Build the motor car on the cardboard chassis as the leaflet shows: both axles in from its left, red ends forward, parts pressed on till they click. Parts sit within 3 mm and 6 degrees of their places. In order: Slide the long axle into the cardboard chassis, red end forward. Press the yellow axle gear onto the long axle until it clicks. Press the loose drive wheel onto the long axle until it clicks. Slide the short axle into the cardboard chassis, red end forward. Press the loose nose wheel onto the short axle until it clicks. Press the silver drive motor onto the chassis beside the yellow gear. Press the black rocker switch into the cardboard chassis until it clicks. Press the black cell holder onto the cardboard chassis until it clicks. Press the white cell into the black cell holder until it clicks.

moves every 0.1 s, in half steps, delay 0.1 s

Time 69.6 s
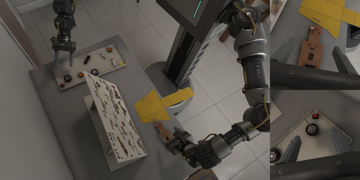C565 R419740396492572431401500512065e449674499 L556746308466573559586500551083e624667303

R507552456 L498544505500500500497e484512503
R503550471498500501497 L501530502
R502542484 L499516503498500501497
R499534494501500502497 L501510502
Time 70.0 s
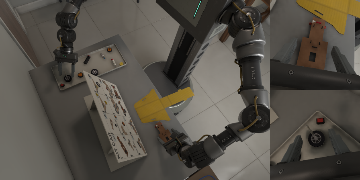C565 R421751386492572431401500512059e452680488 L555755309466573559586500550077e620669304

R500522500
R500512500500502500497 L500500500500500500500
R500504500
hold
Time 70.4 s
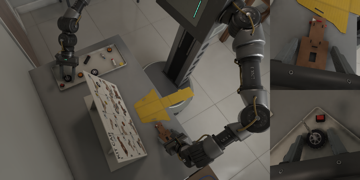C565 R421756385491572431401500512053e454682485 L556757309466574559587500550074e620670304

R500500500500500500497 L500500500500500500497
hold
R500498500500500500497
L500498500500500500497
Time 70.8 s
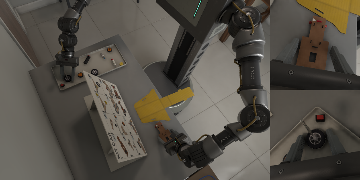C565 R421756385491572431401500513050e454683485 L555757309466573559587500550071e620670304

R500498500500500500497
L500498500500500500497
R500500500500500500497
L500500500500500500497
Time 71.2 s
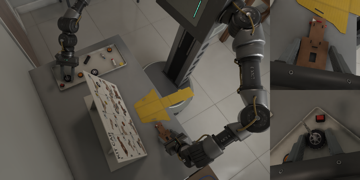C565 R421756385491572431401500513044e454683485 L555757309466573559587500550065e620670304

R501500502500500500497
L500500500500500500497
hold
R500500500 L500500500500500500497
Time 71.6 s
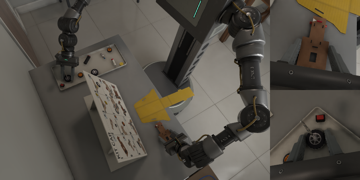C565 R421756385491572431401500513042e454683485 L555757309466573559587500550059e620670304

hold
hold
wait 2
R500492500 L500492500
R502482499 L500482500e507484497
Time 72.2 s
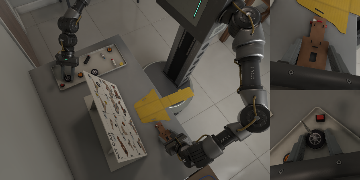C565 R421756385491572431401500513042e454683485 L555757309466573559587500550059e620670304

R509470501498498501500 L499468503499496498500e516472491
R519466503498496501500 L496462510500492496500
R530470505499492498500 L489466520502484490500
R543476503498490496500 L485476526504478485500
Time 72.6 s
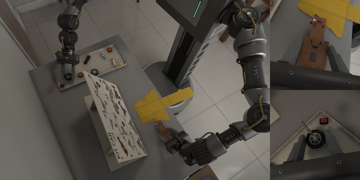C565 R424750386492571430401500511042e452680488 L555750310465574557584498554059e623665303

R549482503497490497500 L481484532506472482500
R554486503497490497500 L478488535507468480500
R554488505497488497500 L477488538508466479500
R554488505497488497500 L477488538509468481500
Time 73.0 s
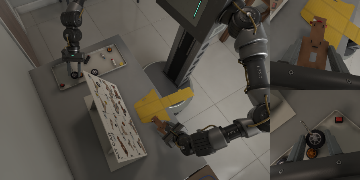C565 R434746386499570429400502504042e452680492 L551747317464577553571485569059e628665303

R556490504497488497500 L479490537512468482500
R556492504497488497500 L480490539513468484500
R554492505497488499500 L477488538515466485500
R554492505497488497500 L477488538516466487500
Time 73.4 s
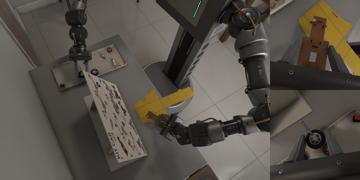C565 R445745387506569427400503495042e452680496 L546745325462577551550471582059e629667304

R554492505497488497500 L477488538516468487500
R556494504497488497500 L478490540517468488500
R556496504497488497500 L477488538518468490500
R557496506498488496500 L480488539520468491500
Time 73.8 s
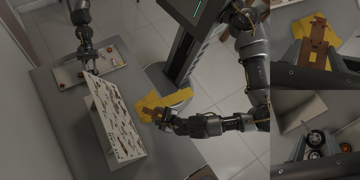C565 R456743388513567427401504487042e452681499 L542743333457575550527457586059e630669304

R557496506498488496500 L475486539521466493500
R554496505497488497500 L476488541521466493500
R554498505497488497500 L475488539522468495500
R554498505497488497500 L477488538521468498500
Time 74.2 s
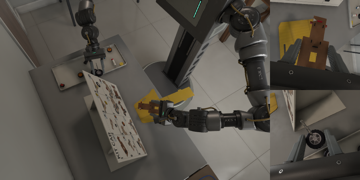C565 R468742388520565427403506478042e453682500 L537740341450571550503444583059e632672305

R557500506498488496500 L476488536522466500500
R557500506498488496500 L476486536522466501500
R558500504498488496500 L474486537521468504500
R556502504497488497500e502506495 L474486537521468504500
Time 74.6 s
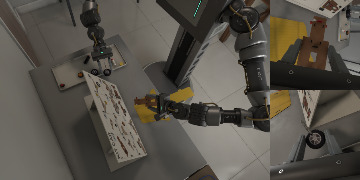C565 R479742389528564428405508470042e453684500 L532738348439563547485432572059e634676307

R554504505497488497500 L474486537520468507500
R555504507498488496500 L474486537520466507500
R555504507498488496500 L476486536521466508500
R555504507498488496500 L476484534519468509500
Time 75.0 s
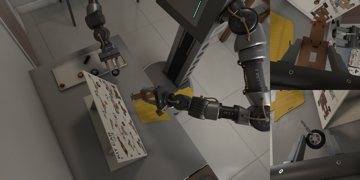C565 R491743390535562430408509462042e454686499 L527735356426555540472422556059e636682309

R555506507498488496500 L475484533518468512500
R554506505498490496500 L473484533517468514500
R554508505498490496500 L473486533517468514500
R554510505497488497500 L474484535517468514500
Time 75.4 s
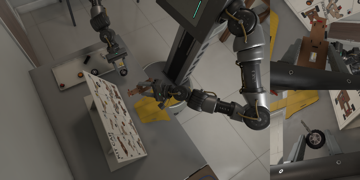C565 R502745391542560432411511455042e455689498 L521732363414543528468413538059e637691314

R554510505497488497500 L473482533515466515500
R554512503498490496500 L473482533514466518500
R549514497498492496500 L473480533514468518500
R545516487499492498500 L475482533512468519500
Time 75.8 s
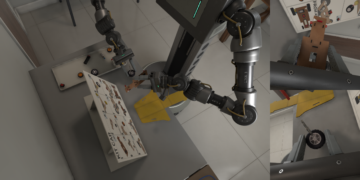C565 R513747392548558434415512448042e458693495 L516728370406531511471406520059e636706324

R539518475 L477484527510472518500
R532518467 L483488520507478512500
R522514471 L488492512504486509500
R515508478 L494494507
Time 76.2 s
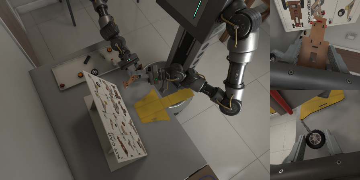C565 R521751386551557436417512446042e461697488 L512725375403522496478403508059e633723341

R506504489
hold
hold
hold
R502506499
